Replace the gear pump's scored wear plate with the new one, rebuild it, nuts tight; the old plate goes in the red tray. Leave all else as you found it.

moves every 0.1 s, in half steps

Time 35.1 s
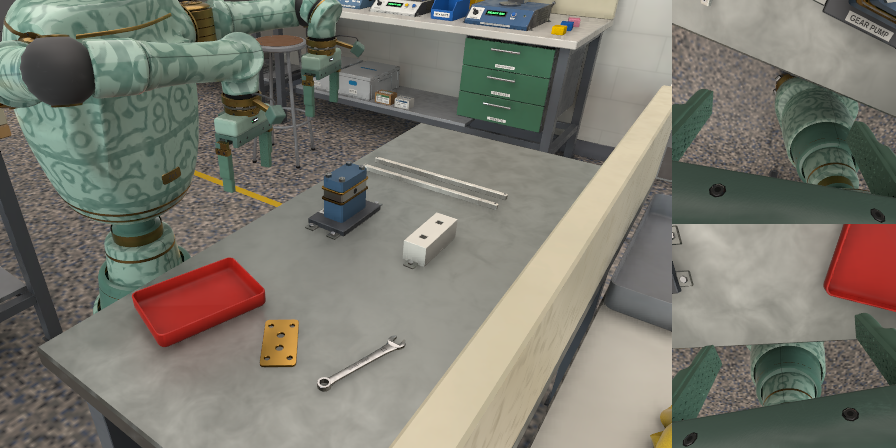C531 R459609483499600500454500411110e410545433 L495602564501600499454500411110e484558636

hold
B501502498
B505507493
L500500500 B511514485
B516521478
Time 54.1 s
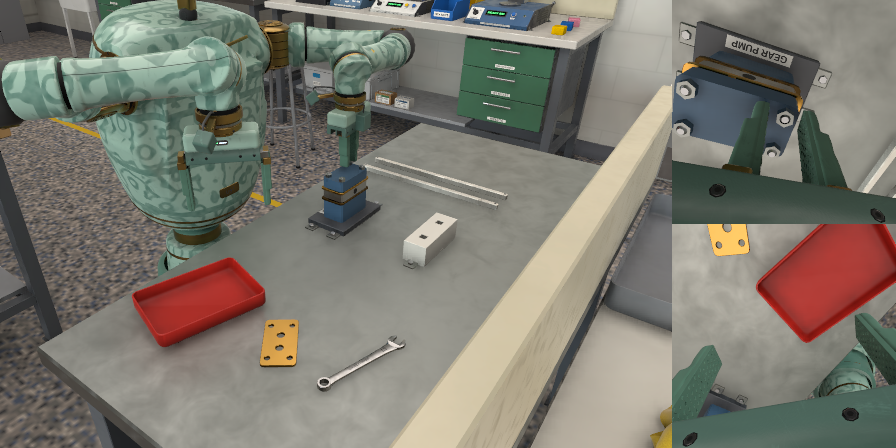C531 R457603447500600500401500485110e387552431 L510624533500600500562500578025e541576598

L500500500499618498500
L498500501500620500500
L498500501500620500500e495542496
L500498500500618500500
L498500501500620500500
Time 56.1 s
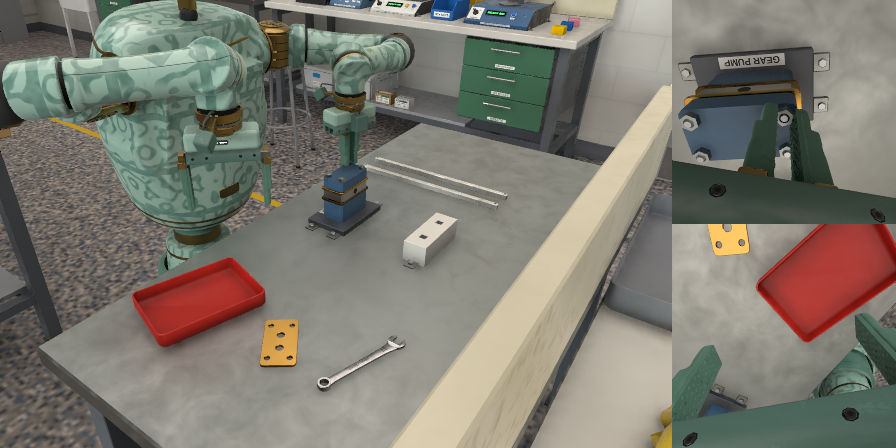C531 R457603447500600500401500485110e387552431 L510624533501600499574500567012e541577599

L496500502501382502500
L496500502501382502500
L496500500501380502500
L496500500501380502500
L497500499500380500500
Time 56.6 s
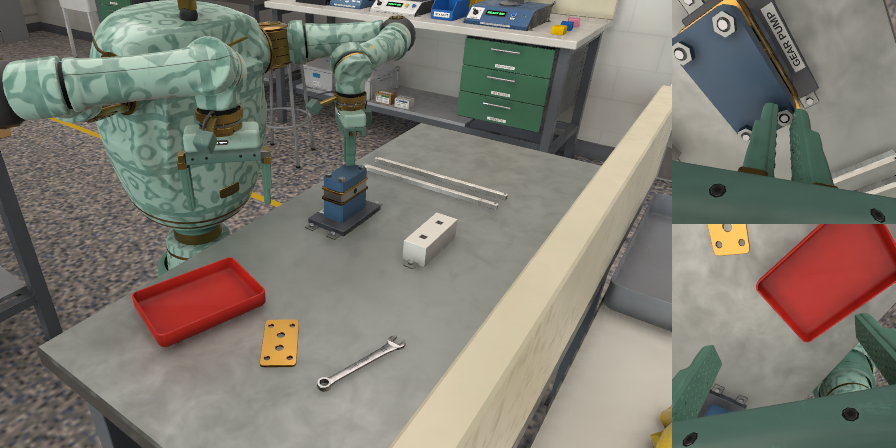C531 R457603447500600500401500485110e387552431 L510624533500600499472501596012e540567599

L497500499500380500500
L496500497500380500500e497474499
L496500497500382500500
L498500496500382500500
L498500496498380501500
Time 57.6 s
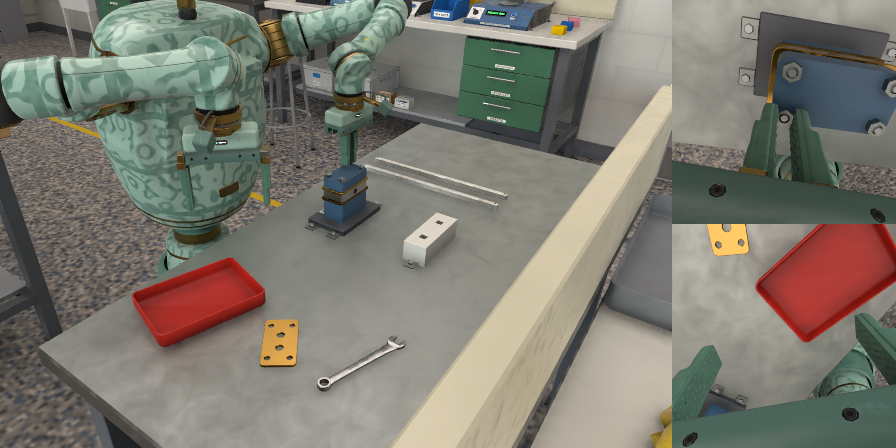C531 R457603447500600500401500485110e387552431 L510624534500600499443500418012e537550598

L501500497499382498500
L501500497499382498500
L502500499500380500500
L502500499500388500500
L502500499501430497500
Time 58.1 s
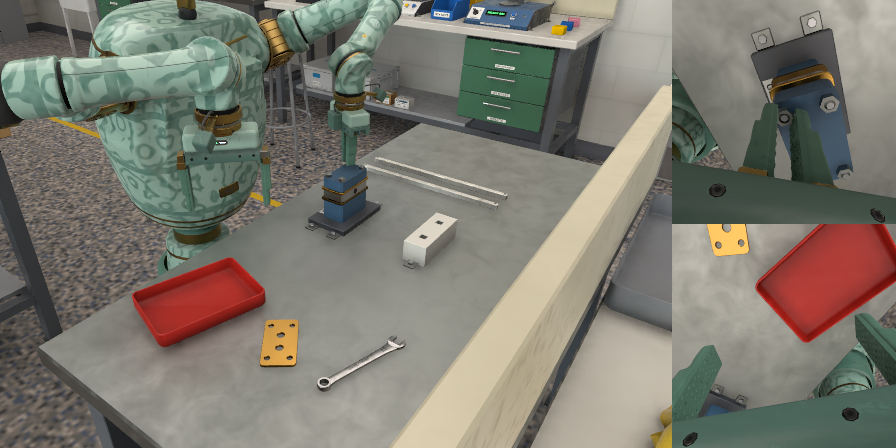C531 R457603447500600500401500485110e387552431 L510624533500600499547499412012e533540596

hold
L502500499500498500500
hold
hold
L502500499499502498513
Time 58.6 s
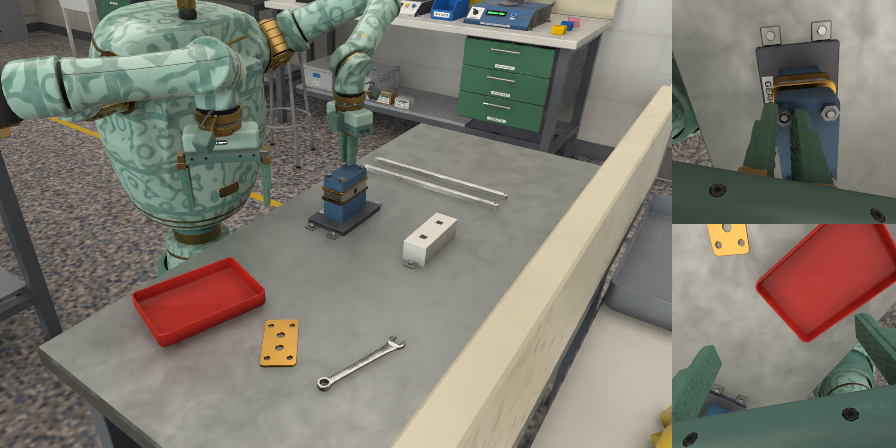C531 R457603447500600500401500485110e387552431 L510624533500600499557499418012e532539595

L502500499499512498500
L500500500500554500500
L498500501500598500500
L499500503500616500500
L498500501500620500500
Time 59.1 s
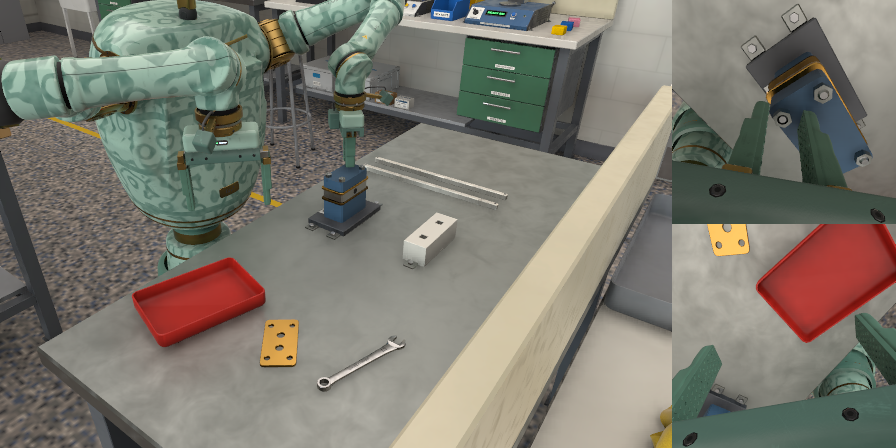C531 R457603447500600500401500485110e387552431 L510624533500600499500499400025e535544597

L500500500500620500500
L500500500500620500500
L498500501500618500500
L498500501500618500500
L498498501500620500500
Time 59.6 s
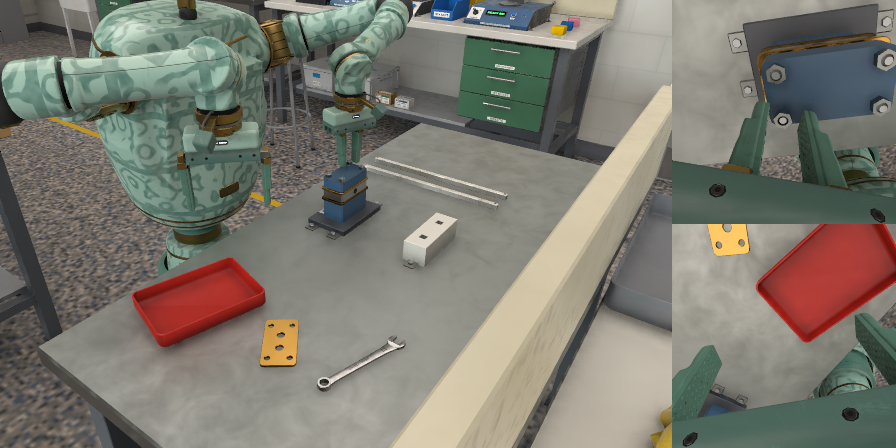C531 R457603447500600500401500485110e387552431 L510624533500600499410500456025e538554598

L500498500500620500500
L500500500500620500500
L498500501500618500500e508540503
L498500501500618500500
L500500500500620500500
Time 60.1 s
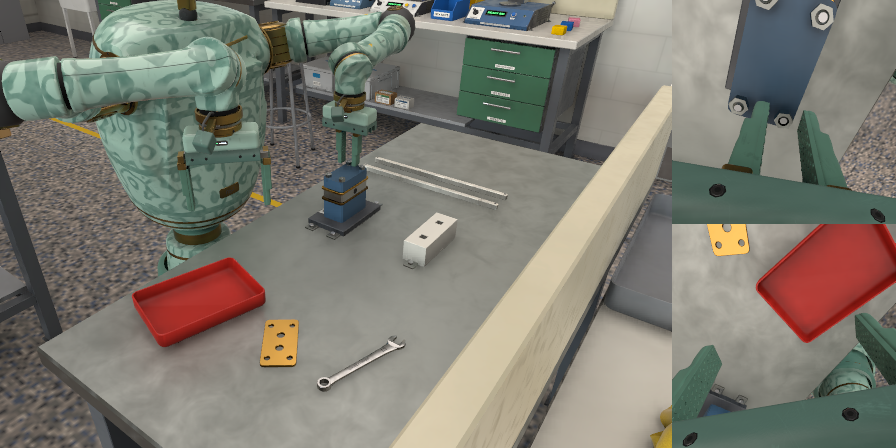C531 R457603447500600500401500485110e387552431 L510624533500600500422500562025e540564599

L501498502500620500500
L499498503498618501500
L498500501498620501500
L498500501499620498500
L498500501499620498500
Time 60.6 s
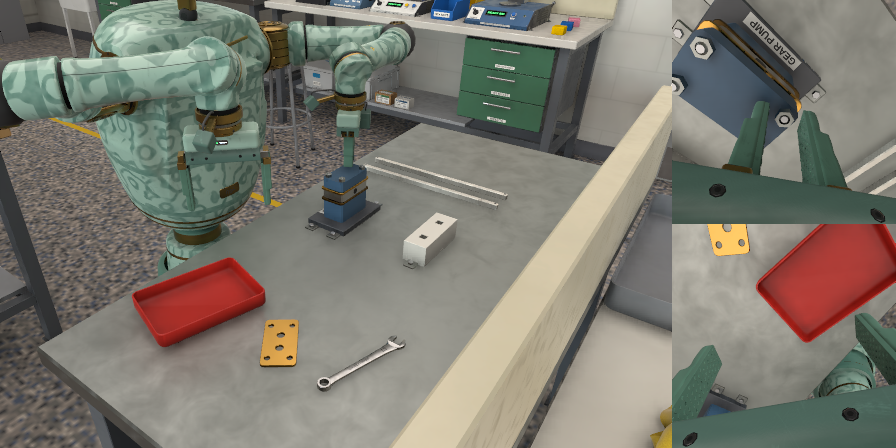C531 R457603447500600500401500485110e387552431 L510624533500600499522500598025e541572599

L498500501500620500500
L498500501500620500500
L500500500500618500500
L500500500500618500500e496540493
L500500500500618500500
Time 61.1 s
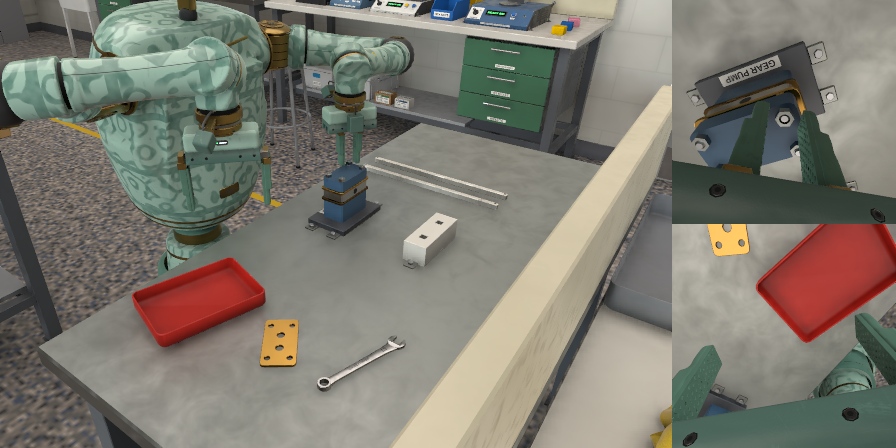C531 R457603447500600500401500485110e387552431 L510624533500600500597500523025e540581598

L500500500500620500500
L498498501500620500500
L498500501500618500500
L498500501500612500475e491540491
L498500501500570500500
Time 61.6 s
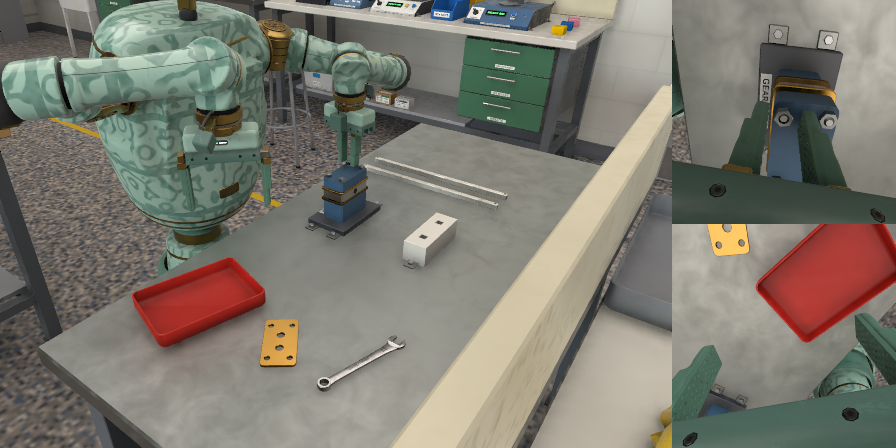C531 R457603447500600500401500485110e387552431 L510624533501600499565499424021e539591596

hold
L500500500
L500500500500492500500
L500500500500450500500
L500500500500404500500
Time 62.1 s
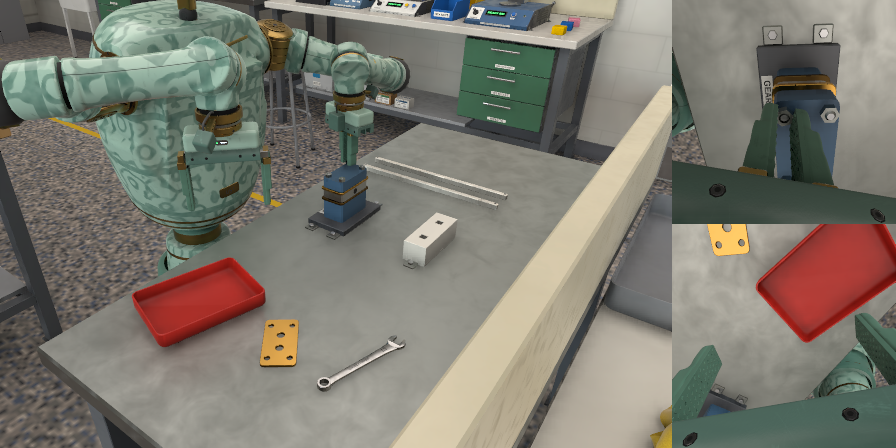C531 R457603447500600500401500485110e387552431 L510624533501600499568499427012e539591596

L500500500500384500500
L500500500500382500500
L498500501500380500500e505466504
L498500501502380499500
L498500501500380500500
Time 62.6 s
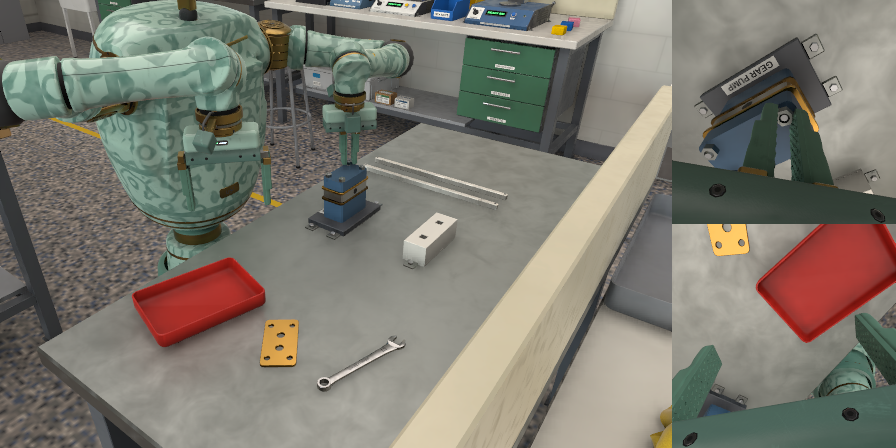C531 R457603447500600500401500485110e387552431 L510624533501600500596499528012e540581598

L498500501500380500500
L498500501500382500500
L496500502501382502500
L496500502501380502500
L496500500500380500500
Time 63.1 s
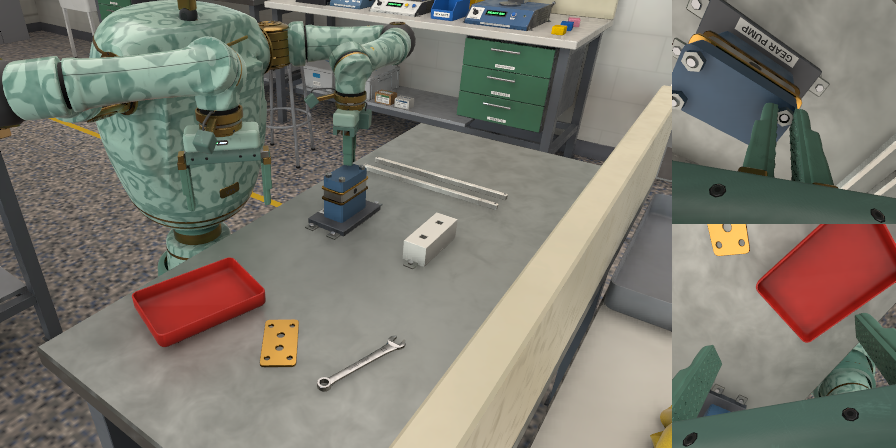C531 R457603447500600500401500485110e387552431 L510623533500600499517501599012e541571599

L497500499500380500500e498476496
L497500499501380502500
L497500499501380502500
L497500499500382500500
L496500497500382500500
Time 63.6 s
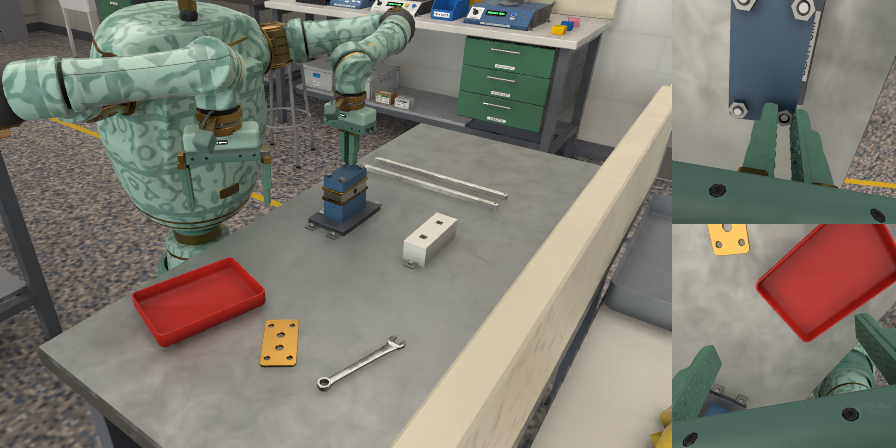C531 R457603447500600500401500485110e387552431 L510623534500600499418501558012e540563599

L498500496500380500500
L498500496500380500500
L499500498500380500500
L499500498500380500500
L501500497500380500500
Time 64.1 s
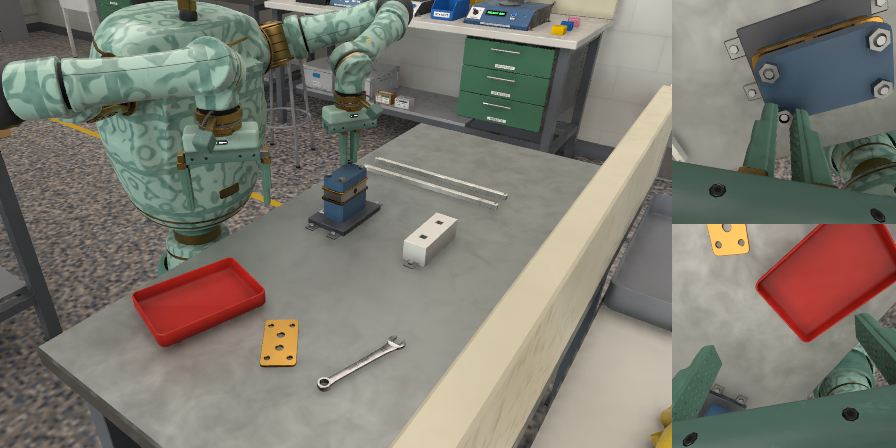C531 R457603447500600500401500485110e387552431 L510623534500600500413500451012e538553598

L501500497499380498500
L501500497499380498500
L501500497500380500500
L501502497500382500500
L502502499499382498500
